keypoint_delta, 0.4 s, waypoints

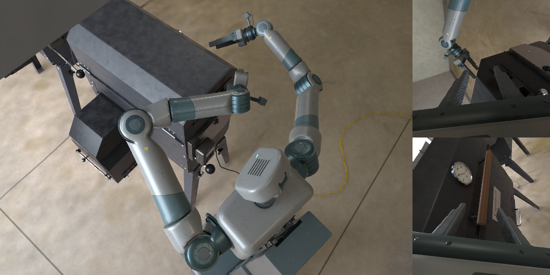R 64 1176 1101, -87 49 5, 43 72 54, 76. L 150 1000 756, 11 60 79, -9 80 -60, 61. Camera 2349, 1 90 44, 100 -2 0

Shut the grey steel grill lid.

R530473490499501499499501499 L503493495499504496500497502
